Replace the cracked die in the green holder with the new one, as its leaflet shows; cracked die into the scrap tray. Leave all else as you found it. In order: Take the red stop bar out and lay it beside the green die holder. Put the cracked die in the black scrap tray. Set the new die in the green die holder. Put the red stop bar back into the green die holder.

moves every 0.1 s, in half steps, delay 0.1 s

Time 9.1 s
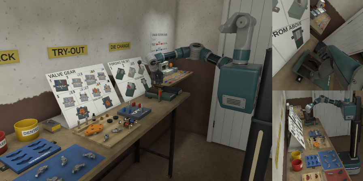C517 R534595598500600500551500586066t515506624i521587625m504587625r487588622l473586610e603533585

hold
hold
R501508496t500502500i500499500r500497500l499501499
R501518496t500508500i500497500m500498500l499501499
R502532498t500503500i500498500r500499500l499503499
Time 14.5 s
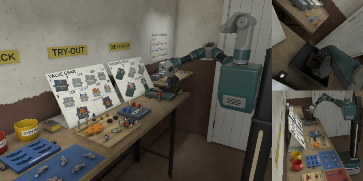C517 R569610620501600500551500586044t515518624i521577625m504577625r487576622l473573609e634534601

Rt500499500i500501500m500501500r500501500l500501500
R500498498t500499500i500501500l500502500
R499488496t500499500i500502500m500502500r500502500l500503500
R499474496t500499500i500502500m500503500r500503500l500503500
R501448496500500500500t500495500i500506500m500506500r500506500l500507500
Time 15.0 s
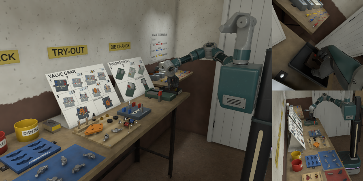C517 R569610620501600500551500586049t515515624i521579625m504578625r487578622l473575609e634533601

R501430494498500500500l500508500
R494426483495500503500t500492500i500509500m500508500r500508500l500512500
R487432468489498504500i500506500l500508500
R476444444480498510500i500502500m500502500e502476491
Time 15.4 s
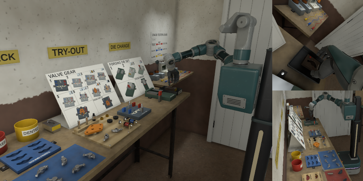C517 R569596618500600497550502586064t515508624i521588625m504587625r487586622l473588609e636529600

R470450422472496514500i500498500
R463454410469496517500i500498500
R463454408467494517500
R463454408465496517500
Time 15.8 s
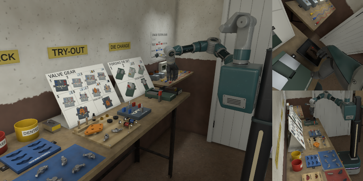C517 R562586603491597479547523585066t515506624i521587625m504587625r487588622l473589609e637525598

R463454408465496517500
R462454406465496517500e491494496
R462454406467494519500
R462454406467494519500t500501500
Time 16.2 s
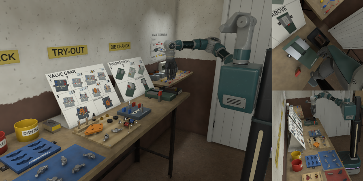C517 R554577584480588456540548578066t515506624i521587625m504587625r487588622l473589609e635524598

R462456406465496517500
R460458406465496517500
R460458406465496517500
R462456406465494519500e481506496
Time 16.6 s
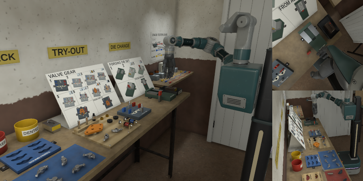C517 R547569567473574439531567567066t515506624i521587625m504587625r487588622l473589609e632524597

R462456406465494519500
R462456406467496519500
R462460406467496517500
R463462412469496517500
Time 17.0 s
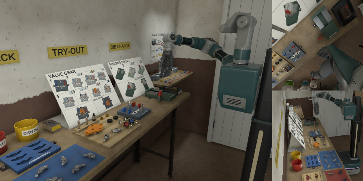C517 R537558545466552421518586548066t515506624i521587625m504587625r487588622l473589609e627525596

R468466423470496514500
R476474442480496510500e483508495
R486484462487498507500
R494492481
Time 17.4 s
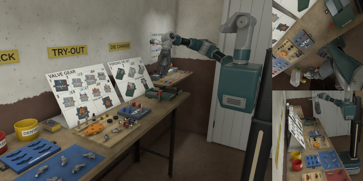C517 R531552531465534413509594533066t515506624i521587625m504587625r487588622l473589609e622528595

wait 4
R501500496
hold
hold
hold
B500502501
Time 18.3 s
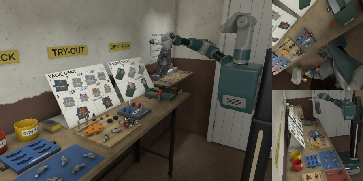C517 R531551530464532412508595532066t515506624i521587625m504587625r487588622l473589609e621528594

B502508504
R499500496 B503517509
R497502495500500500500 B506527514
B507537518
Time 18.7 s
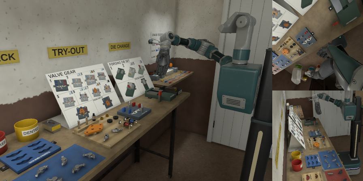C517 R527551527466532412508595531066t515506624i521587625m504587625r487588622l473589609e618528592

B509546522
R499500496 B509553526
B510559530
B511564533
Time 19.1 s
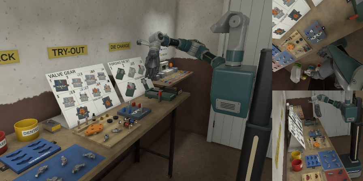C517 R509551507471532410506595532066t515506624i521587625m504587625r487588622l473589609e598528580

B512569535
B512572536
B512574537
B513575537
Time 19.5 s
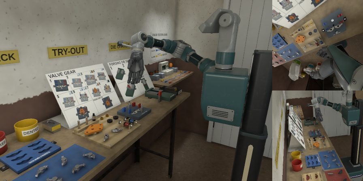C517 R486551476480532407502595532066t515506624i521587625m504587625r487588622l473589609e568528558

B513574537
B513573536
B512570535
B511566533
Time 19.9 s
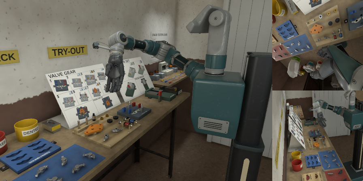C517 R465551441490532406499595532066t515506624i521587625m504587625r487588622l473589609e537528531

B510560531
B509553527
B509546523
B507538519
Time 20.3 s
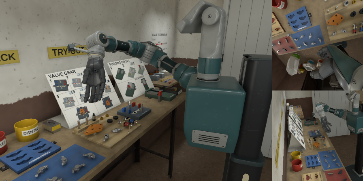C517 R450551411498532405496595532066t515506624i521587625m504587625r487588622l473589609e514528506

B506529515
B504520510
B502511505
hold
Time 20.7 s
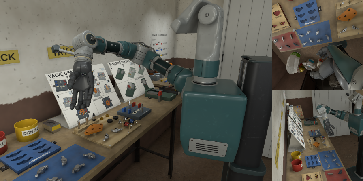C517 R444551396501532405495595532066t515506624i521587625m504587625r487588622l473589609e503528492

hold
hold
hold
hold
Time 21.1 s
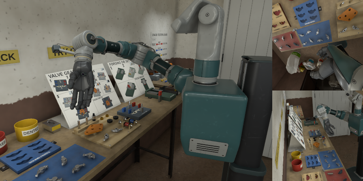C517 R445551397501532405495595532066t515506624i521587625m504587625r487588622l473589609e503528491

hold
hold
hold
R500500500l500501500
R495504505507496503500t500494500i500506500m500506500r500505499l500506498
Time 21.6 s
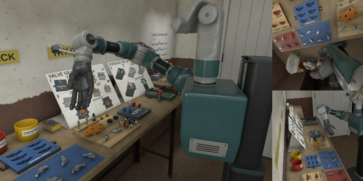C517 R444551396501532405495595532066t515506624i521587625m504587625r487588622l473589609e502528491

R485510515513490505500t500488500i500511500m500511500r500511499l500508497
R473516528520484508500t500486500i500511501m500514500r500514500l499512495
R465520538527480511500l499508496
R462524545531478514500i500504500
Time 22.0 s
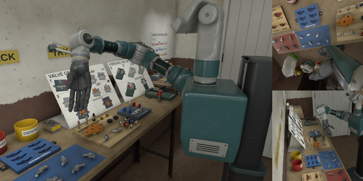C517 R442553400506539408490592539088t515495625i521598626m503598626r487599622l473597606e501527489

R462524545533476514500
R462524545533476514500t500499500i500502499
R462524543531478514500
R462524543531478514500
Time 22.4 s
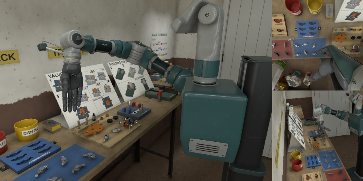C517 R435558409515557419477582553095t515491624i521601626m503602625r487603622l473599605e498526484

R462526543531478514500
R462524543533476514500
R462526543533476514500e491492477
R464524542533476514500
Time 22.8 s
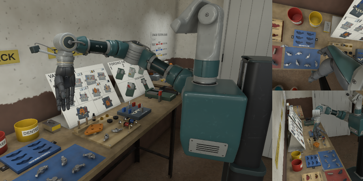C517 R427564419520574436461566564095t515491624i521598626m503603625r487603622l473599605e495525479

R464526542531478514500
R464526544532478516500
R464528544531478514500
R464526542531476514500
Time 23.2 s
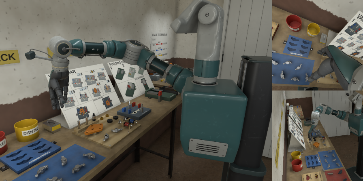C517 R419570430521590461443544569095t515491624i521598626m503603625r487603622l473599605e494524476

R463526540531476514500
R466528542534476516500
R466528542533478514500
R466528542531478514500
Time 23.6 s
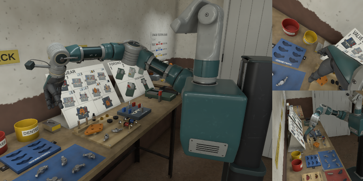C517 R412575439518597482430526567095t515491624i521598626m503603625r487603622l473599605e493525475

R467526539529478514500
R474522534525482511500
R482516524518486509500
R490508512511492504500
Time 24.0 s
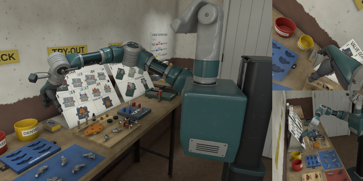C517 R404582449509599507418504557095t515491624i521598626m503603625r487603622l473599605e492526475

hold
hold
hold
R496506501
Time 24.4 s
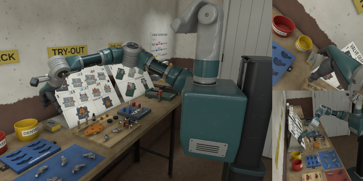C517 R403583452507599512416500554095t515491624i521598626m503603625r487603622l473599605e492527475

R489512508500502500500
R477526517502502500500
R466536525
R459546531504502499500
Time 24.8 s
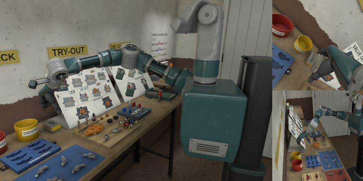C517 R399586454508599513417500555095t515491624i521598626m503603625r487603622l473599605e491529474

R458548535
R463550530502502500500
R473548526
R485538517
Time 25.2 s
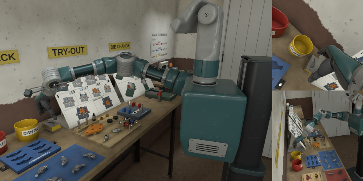C517 R391596461509599514417500556095t515491624i521598626m503603625r487603622l473599605e486537471

R494526509502500502500
R499512504
hold
R502498498
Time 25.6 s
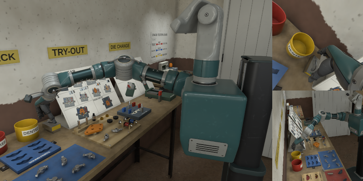C517 R389601464509599515417499556095t515491624i521598626m503603625r487603622l473599605e485541470

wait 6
R504506499500502500500t500504501i500501499m501497500r500496500l499501500
R506516501t500508502i500502499m501498500
R507532503t500502500i500504499r500499500
R507542505500502500500t500502500i500503499m500496500r500497500l500498501
